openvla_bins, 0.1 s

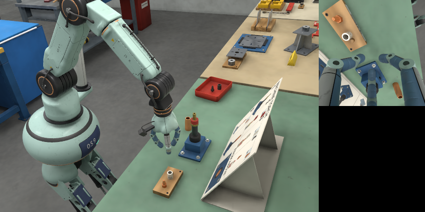R 29 143 1064, 11 82 56, -11 -55 83, 33, tips 0 -25 147, 21 13 146, -21 12 147. Base. Camera 803, -9 -83 -55

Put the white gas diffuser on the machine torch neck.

128 140 117 127 125 129 59 128 128 128 128 128 128 128 128 128 128 128 128
